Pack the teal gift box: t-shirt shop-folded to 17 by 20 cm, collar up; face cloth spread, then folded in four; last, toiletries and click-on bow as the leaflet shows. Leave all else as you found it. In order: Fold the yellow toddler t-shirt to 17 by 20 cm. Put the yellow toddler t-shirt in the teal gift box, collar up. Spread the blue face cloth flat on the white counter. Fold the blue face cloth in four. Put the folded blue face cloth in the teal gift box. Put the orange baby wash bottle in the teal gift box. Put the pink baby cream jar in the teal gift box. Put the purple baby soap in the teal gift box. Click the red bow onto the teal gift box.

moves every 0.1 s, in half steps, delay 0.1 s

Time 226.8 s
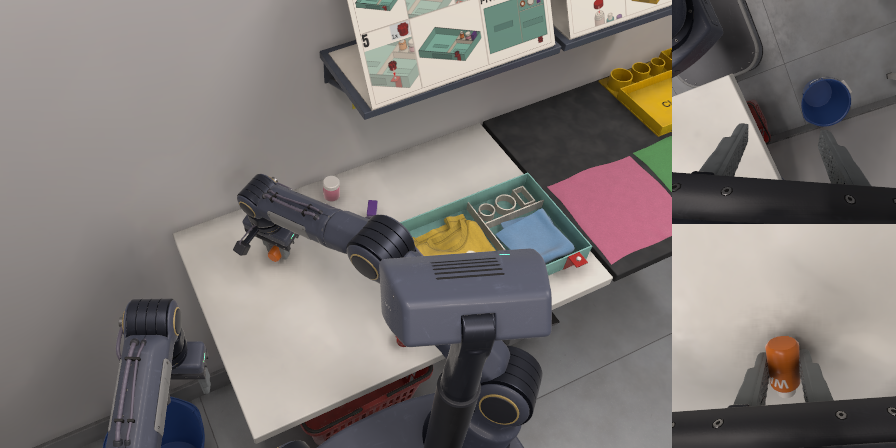C552 R458817472507599512414500551029e512737417 L426781374500600500400500499070e427731296

R511498460498532501500
R511498460498534501500
R511498462500534500500
R510498464500532500500
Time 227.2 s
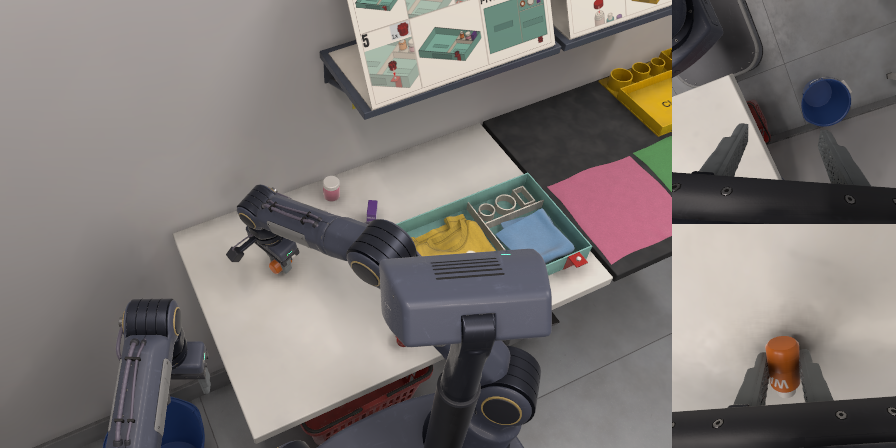C552 R460817463510599510430500571029e512733412 L426781374500600500400500499070e427731296

R510498471499532498500
R508498476499534498500
R506500481500530500500
R505502485501520502500
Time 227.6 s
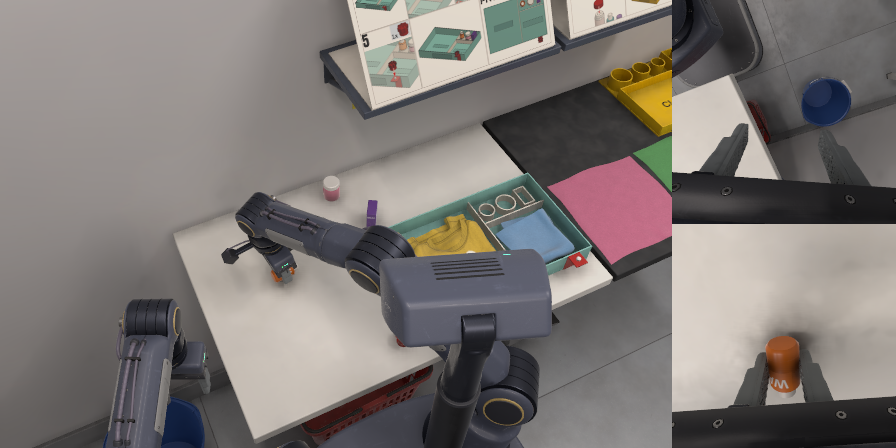C552 R462817457513599507449500586029e512731407 L426781374500600500400500499070e427731296

R507506489500510500500
R505510492500506500500
R502514495500504500500
R503508497
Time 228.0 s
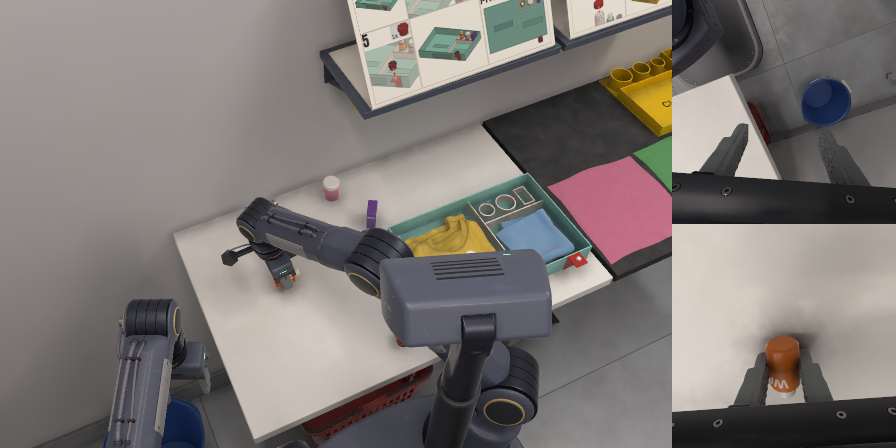C552 R462819455513599506457500590029e511731406 L426781374500600500400500499070e427731296

hold
hold
hold
R502500499500500500514
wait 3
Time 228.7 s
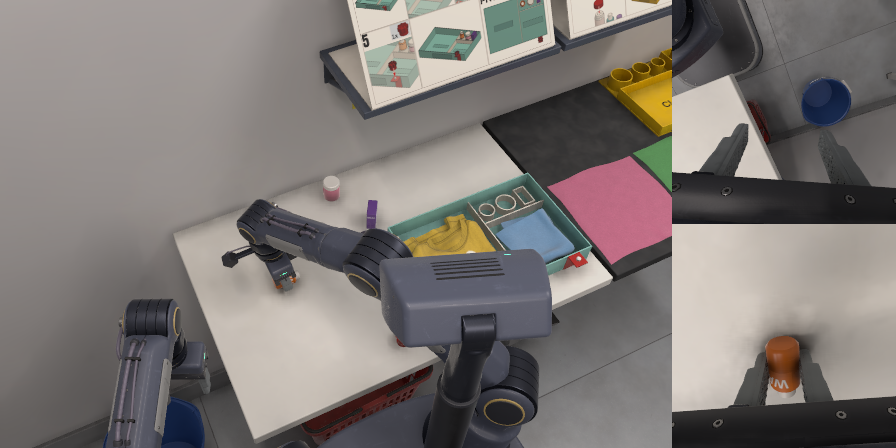C552 R462820455513599506457500590029e511731406 L426781374500600500400500499070e427731296

hold
R502498499
R502496499498500507500
R502496499492500518500
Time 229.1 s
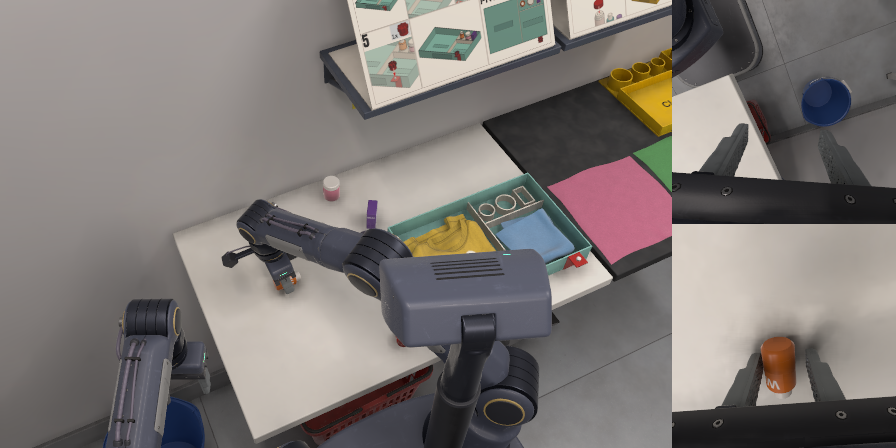C552 R462820455513599506457500590043e511731406 L426781374500600500400500499070e427731296

R504496499488500526500
R504498500487500528500
R502496499489500528500
R502496499487500528500
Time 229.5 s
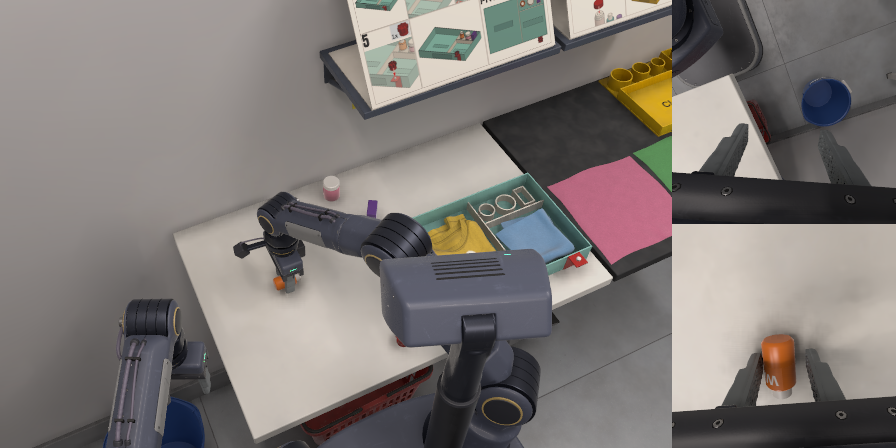C552 R462819455494600497457500590043e518727410 L426781374500600500400500499070e427731296

R502494499486500526500
R504494500486500526500
R504496499486500526500
R502500499487500528500
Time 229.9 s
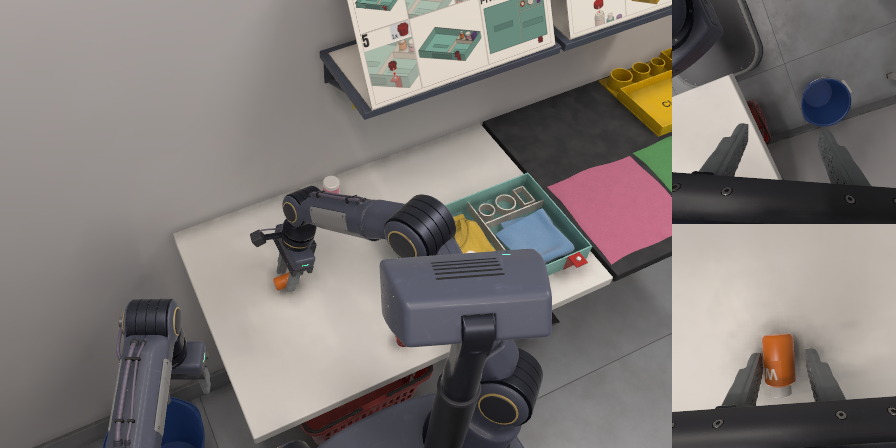C552 R462819455474596487457500590043e528723417 L426781374500600500400500499070e427731296

R502500499487500528500
R504500500487500528500
R504498500487500528500
R504498499487500528500
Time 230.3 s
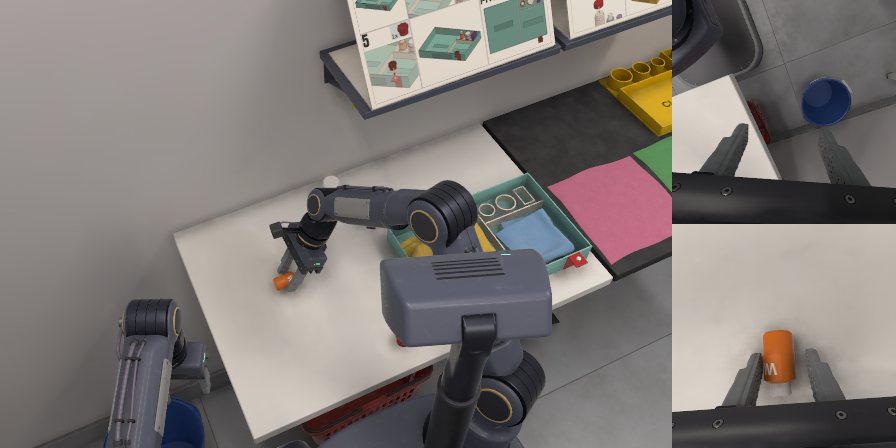C552 R463819455455587478457500590043e538724425 L426781374500600500400500499070e427731296

R502498499485500529500
R503498501485500529500
R504498500489500521500
R504498499495500510500
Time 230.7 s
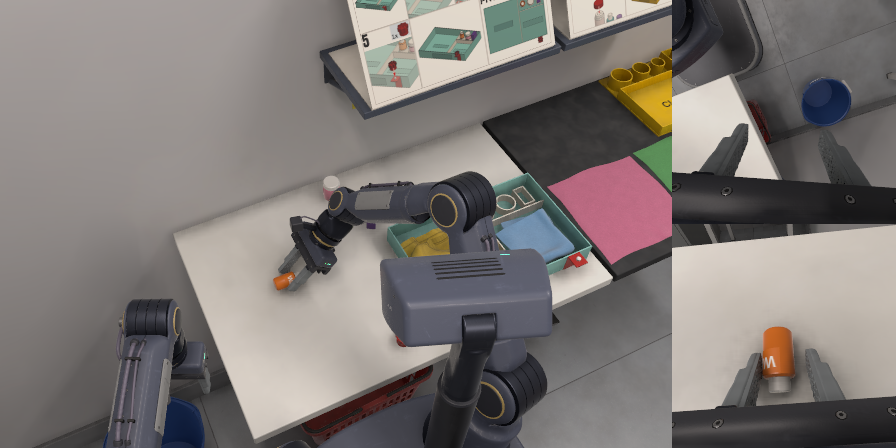C552 R463819455438573470457500590043e547727434 L426781374500600500400500499070e427731296

hold
hold
hold
R501498497
R499498496500500500460
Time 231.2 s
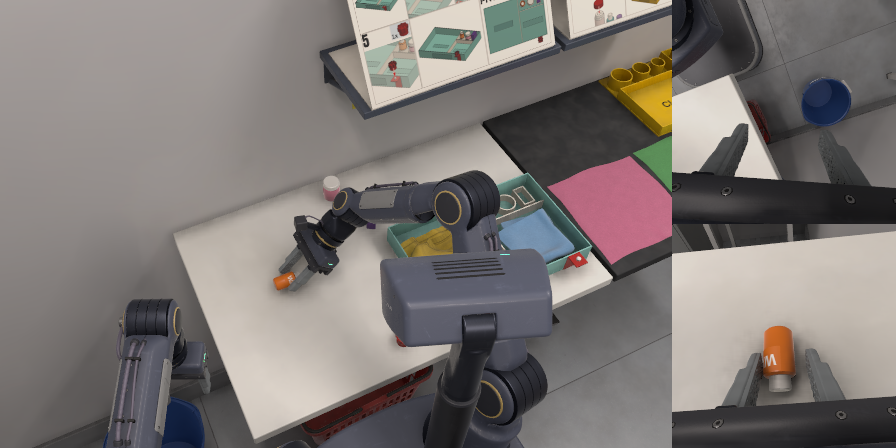C552 R463819455436571469457500590043e549728436 L426781374500600500400500499070e427731296

R499498496500500500460
R501498497500500500460
R504498499500500500462
hold
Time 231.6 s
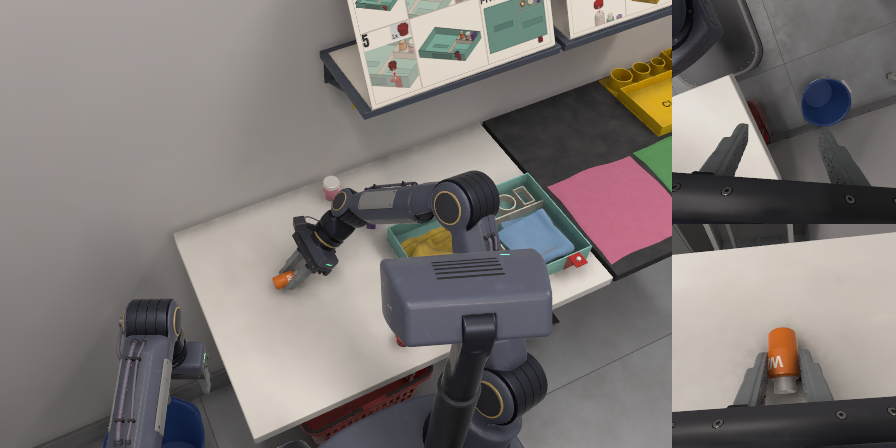C552 R463819455437571469457500590029e549728436 L426781374500600500400500499070e427731296

R502500499
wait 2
R503484497503498497500
R507470495504496494500
R509464495504496492500
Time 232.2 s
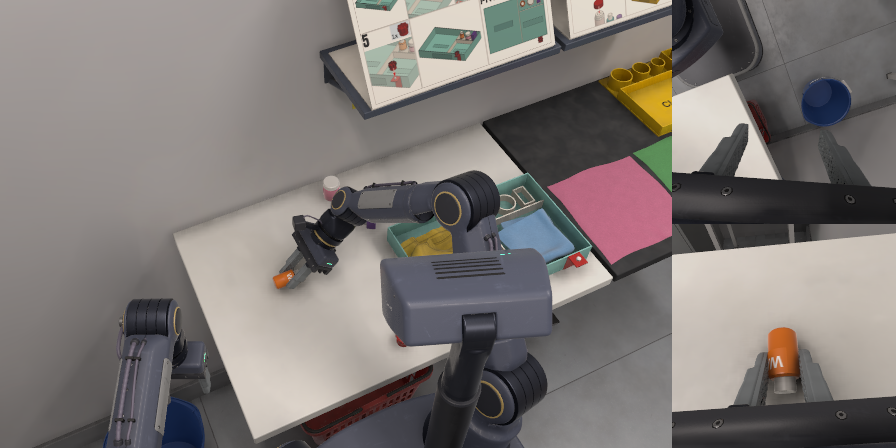C552 R463817455438572469456500590029e549727435 L426781374500600500400500499070e427731296

R511468494505496492500
R515470494507492489500
R520472490508488488500
R526472490510488488500
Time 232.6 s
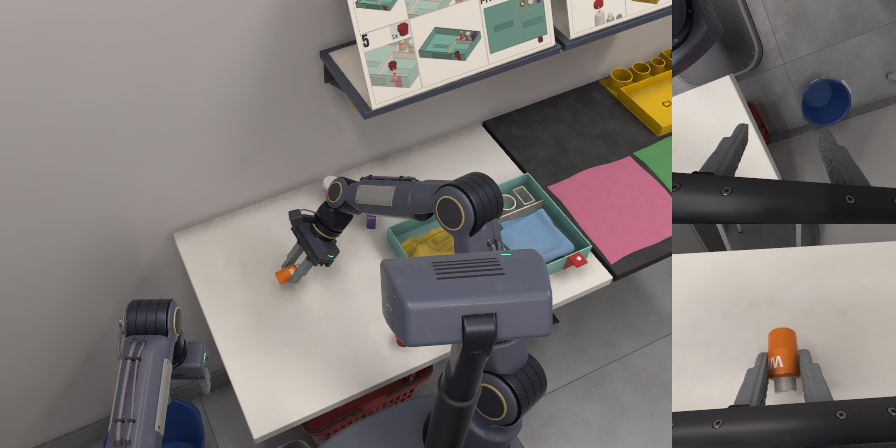C552 R465810453445578470451500587029e548723429 L426781374500600500400500499070e427731296

R532474488510488486500
R539472485510486486500
R541474485510486486500
R546476487510486486500
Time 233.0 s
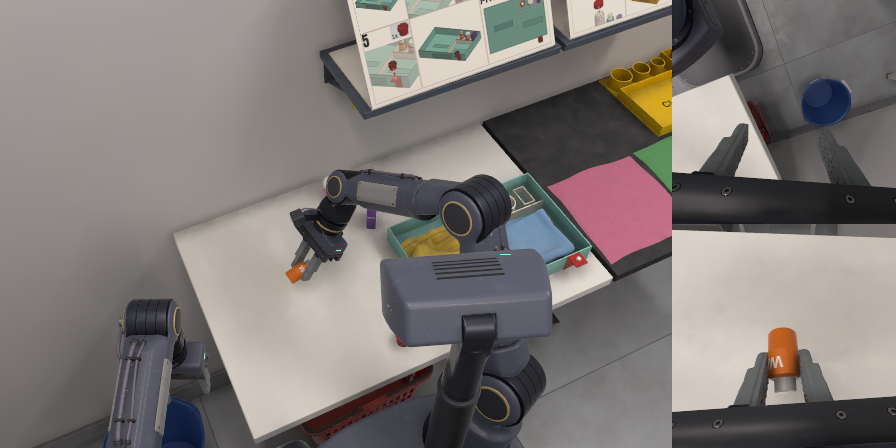C552 R473804451456585471443498582029e550718423 L426781374500600500400500499070e427731296

R549476488512486487500
R550478490510488488500
R552478491510488486500
R550480496510488486500
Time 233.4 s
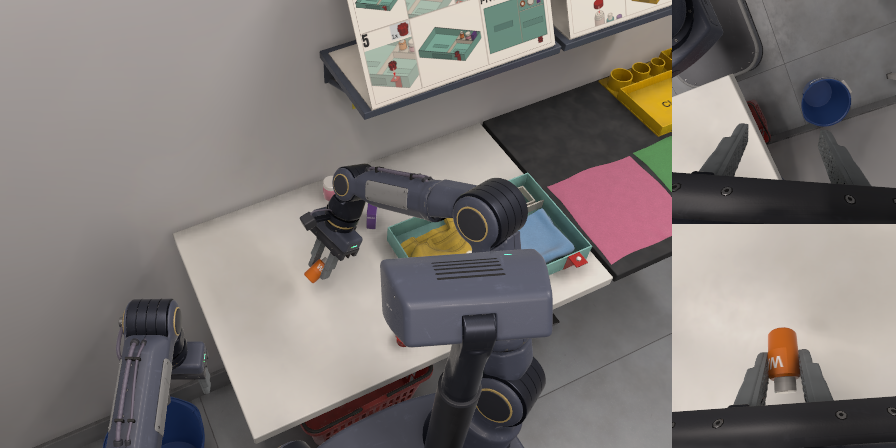C552 R483800449468591475435498576029e555713417 L426781374500600500400500499070e427731296

R551482500510486486500
R549486505510486486500
R547488510512486487500
R544490516513482489500
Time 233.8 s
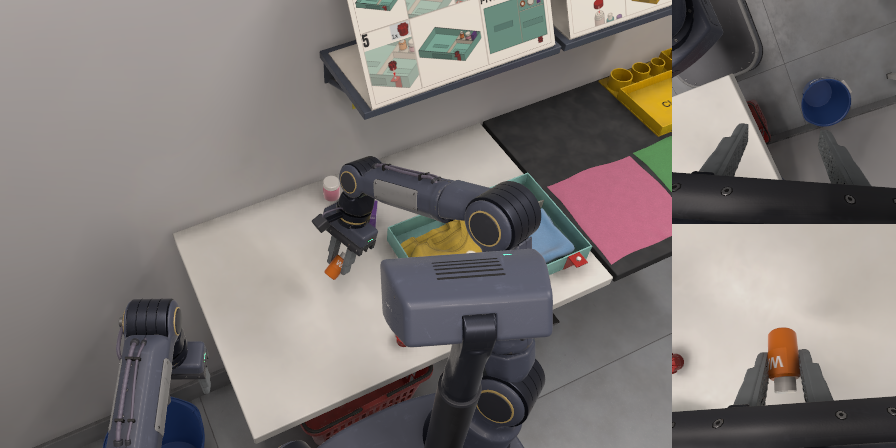C552 R493796449480596480428499569029e558710413 L426781374500600500400500499070e427731296

R544490520514476493500
R547490523517472494500
R549490522517474494500
R554492525517474494500
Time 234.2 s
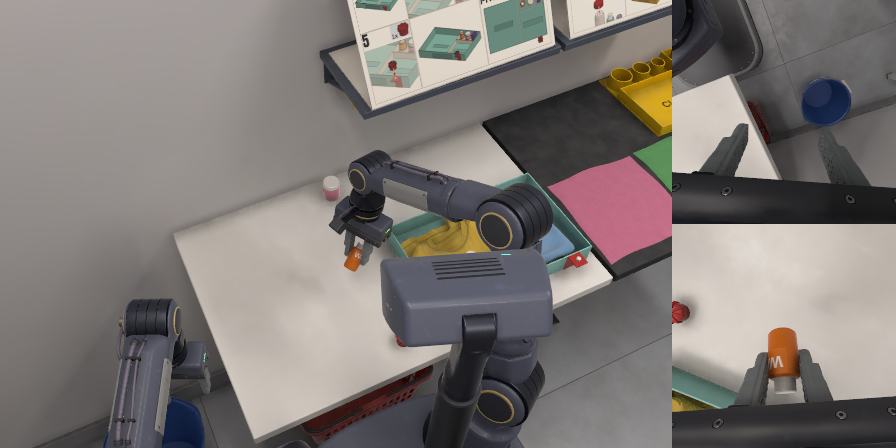C552 R503794454488599488416497554029e562709411 L426781374500600500400500499070e427731296

R555492527517474494500
R555492528518474496500
R558492530518472496500
R560492529517472494500
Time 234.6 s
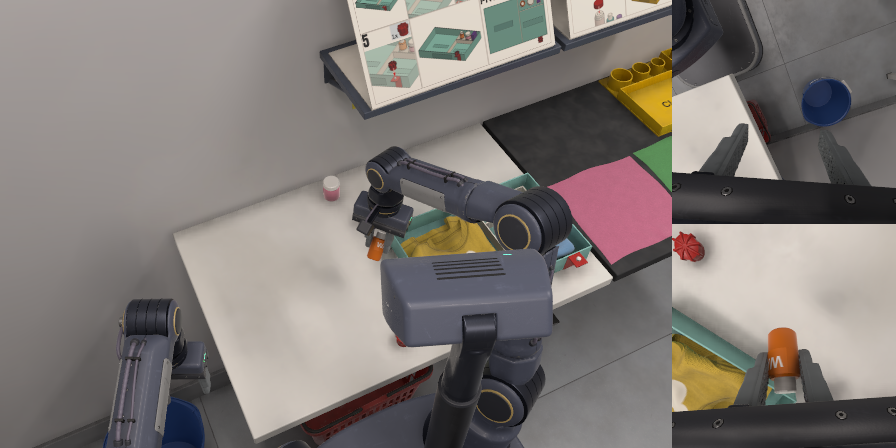C552 R515793460494600499407494536029e569708408 L426781374500600500400500499070e427731296

R560492529517474494500
R560494529517474494500
R560494529517474494500
R558494530517474494500
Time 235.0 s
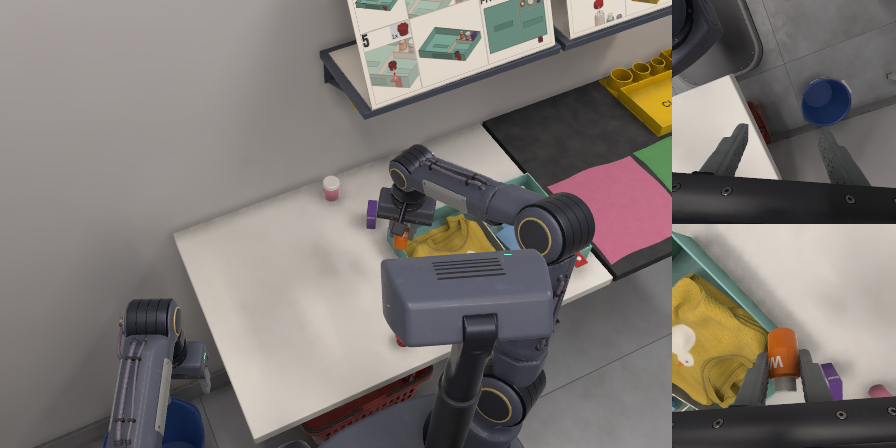C552 R527792467497599511401495516029e576707405 L426781374500600500400500499070e427731296

R557494528517472494500
R555496527517474494500
R553496527518474496500
R552496530517476500500
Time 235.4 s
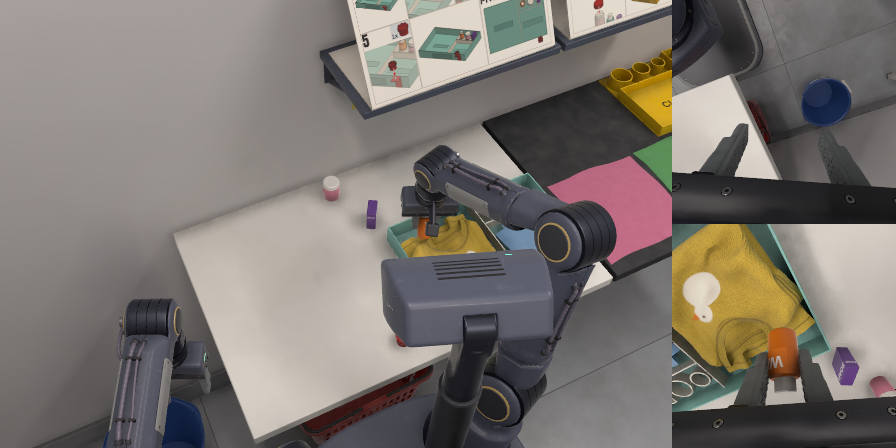C552 R539791473498597523400499495029e583707401 L426781374500600500400500499070e427731296

R551498528517478504500
R550500531515480507500
R551500534515480507500
R554502535515480507500
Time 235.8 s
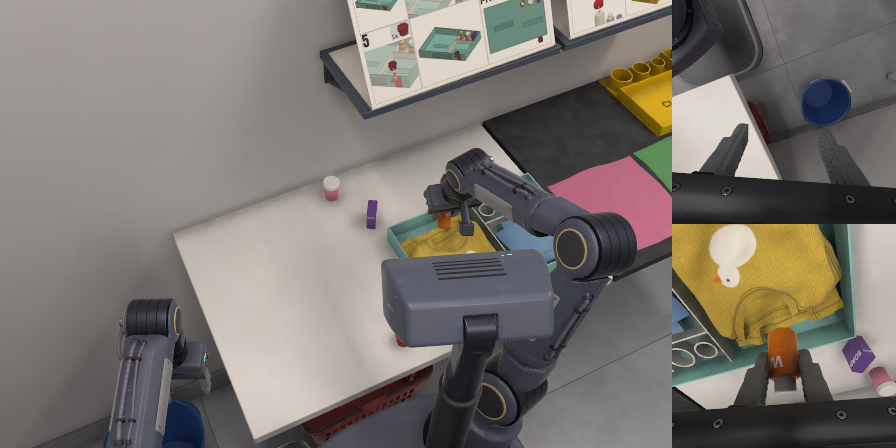C552 R550791481490594534403498478029e589707396 L426781374500600500400500499070e427731296

R551502534515480507500
R552504536515480505500
R550504537515480505500
R547504536515480507500
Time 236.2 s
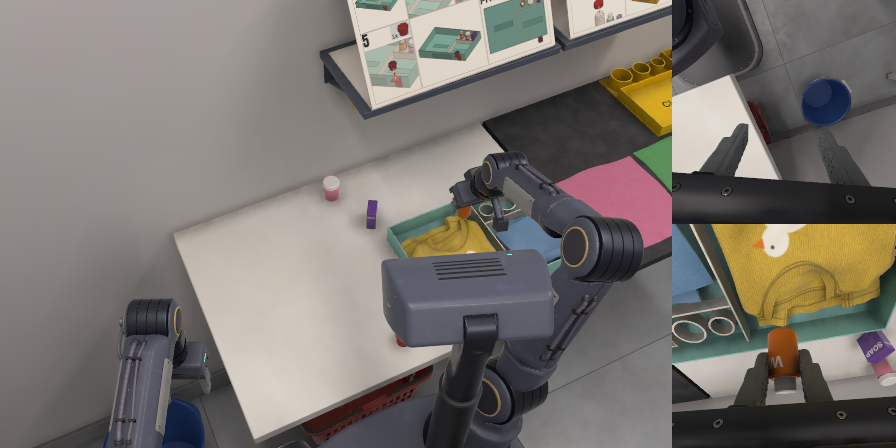C552 R561792489480589541407496463029e591707395 L426781374500600500400500499070e427731296

R546504536515478507500
R542506531515478505500
R536506529515478507500
R531508525515480507500
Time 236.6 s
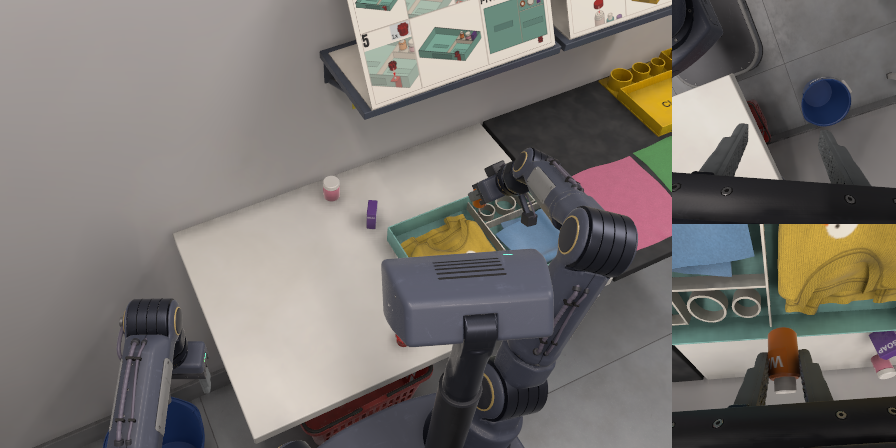C552 R571793496468583546414496448029e591708399 L426781374500600500400500499070e427731296

R527508522517480506500
R519508516517478506500
R516506513515480507500
R509510507510486505500
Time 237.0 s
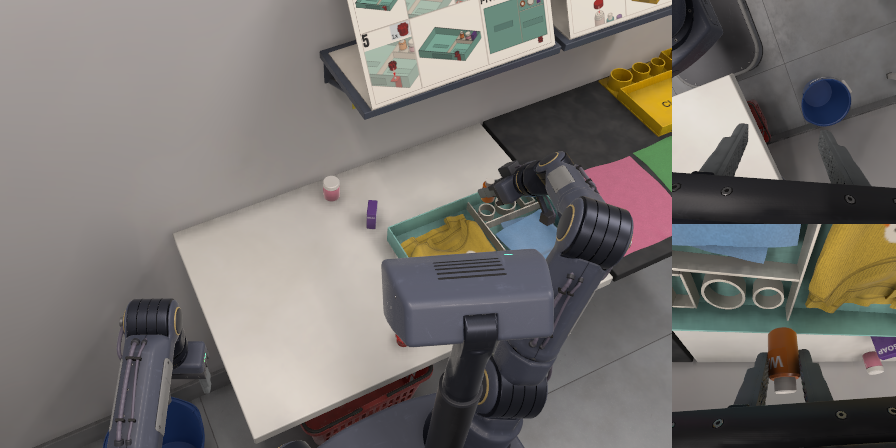C552 R576795501456575550424499435029e592710405 L426781374500600500400500499070e427731296

R506512504
R505516502503496501500
R507520502503496501500
R507522502503496501500
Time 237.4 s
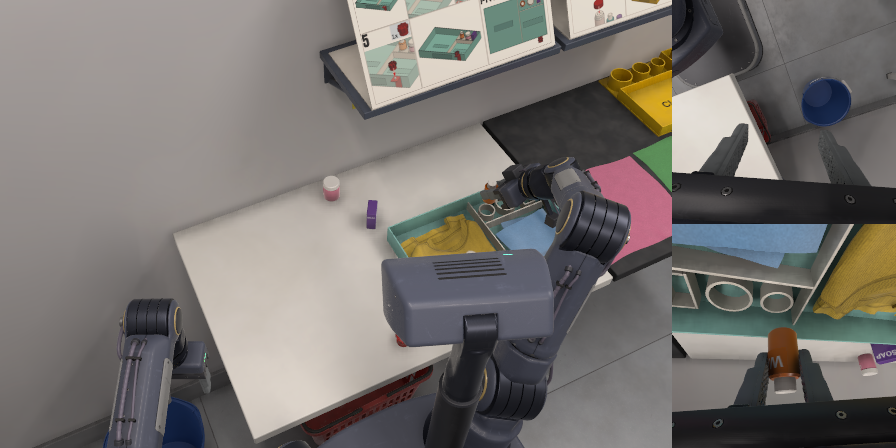C552 R577799502452572550428500431029e592712409 L426781374500600500400500499070e427731296

R504524500
R502524499501498502500
R499524498501496502500
R499514498
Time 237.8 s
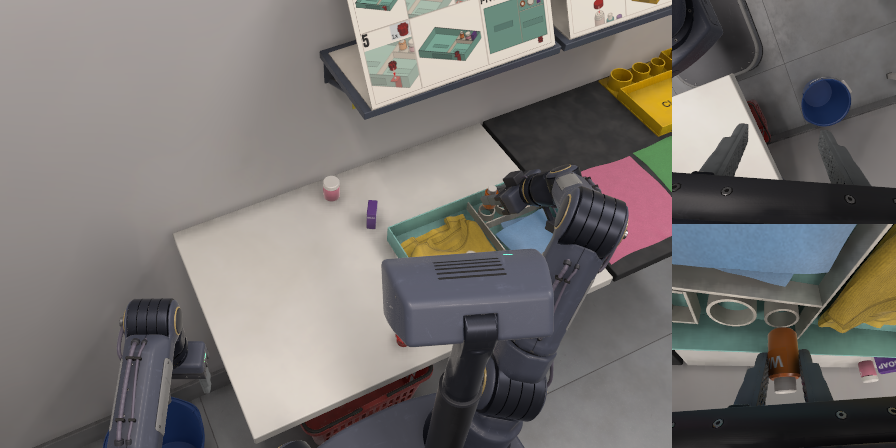C552 R578804503450571550429500429029e593714413 L426781374500600500400500499070e427731296

R501504497
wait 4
R499498498
hold
R499498498
R499498498
hold
hold
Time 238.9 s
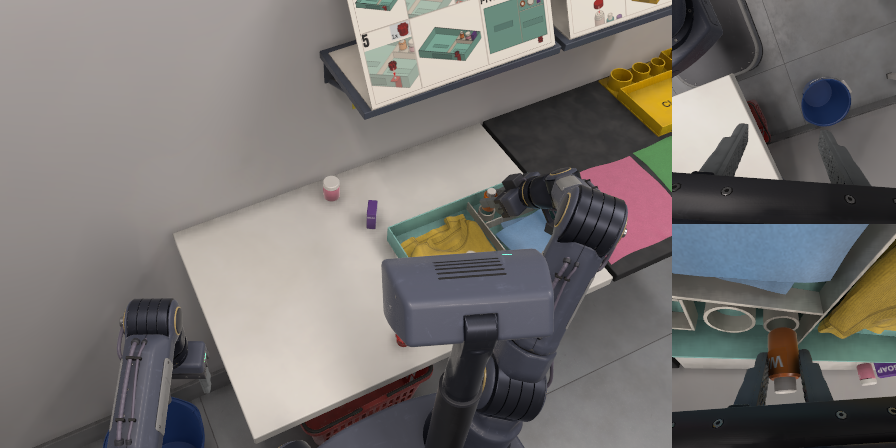C552 R578806503450571549430500429029e593715414 L426781374500600500400500499070e427731296

R499502498
R499504498
R500506500
R502506499
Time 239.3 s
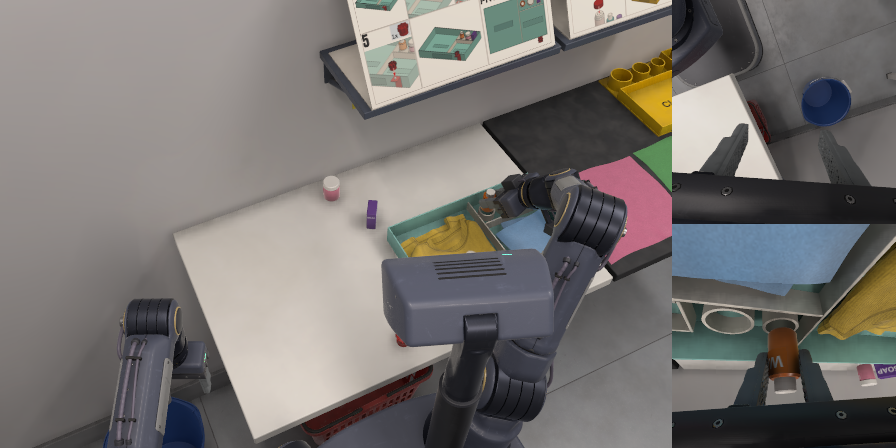C552 R577807503450571549430500429029e593715415 L426781374500600500400500499070e427731296

R501508497
R499508498
R499508498
R502508499
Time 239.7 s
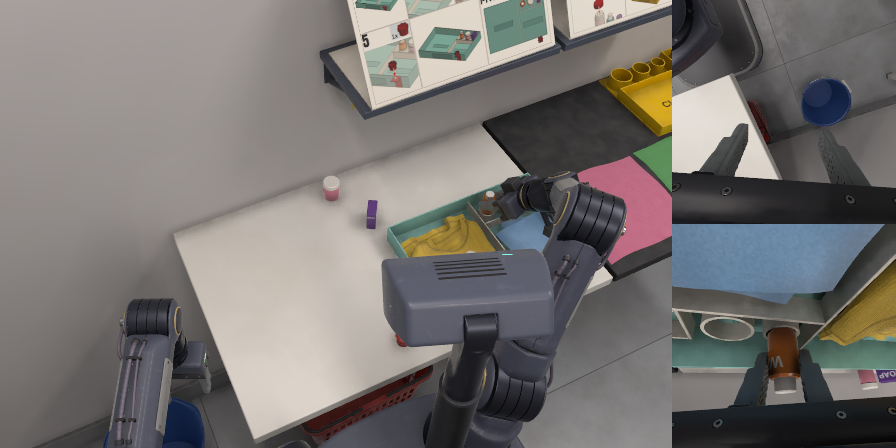C552 R577809503450571549430500429029e594716416 L426781374500600500400500499070e427731296

R501508497
R499508498
R499508498
R502506499
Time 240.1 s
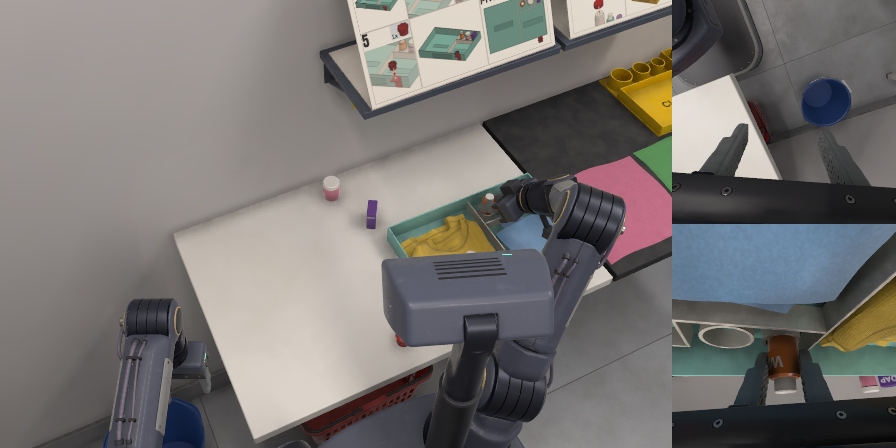C552 R577811503450571549430500429029e594716417 L426781374500600500400500499070e427731296

R502506499
R501506497
R501504497
hold
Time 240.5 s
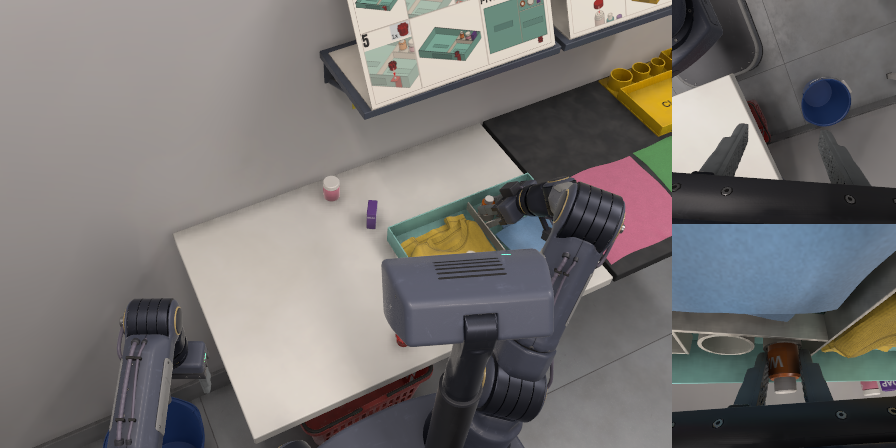C552 R577813503450571549430500429029e594717418 L426781374500600500400500499070e427731296

hold
R499498498500500500510
R499498498500500500507
hold
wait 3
